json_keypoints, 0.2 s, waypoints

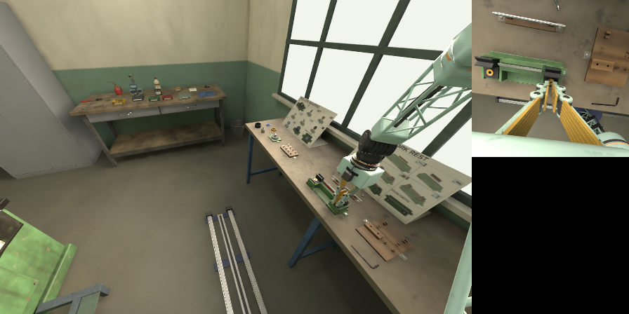R 706 44 78, -1 -1 -100, -66 -76 1, 7. Base. Camera 55 253 728, 68 38 -63, 49 -87 0
{"arm": {"points": [707.2, 44.6, 197.7, 714.8, 54.2, 77.6, 696.9, 33.5, 77.9]}, "base": [0.0, 0.0, 0.000]}

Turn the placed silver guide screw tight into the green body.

{"arm": {"points": [709.9, 45.7, 197.7, 718.1, 50.7, 77.7, 700.6, 41.0, 77.8]}, "base": [0.1, 0.0, 0.000]}
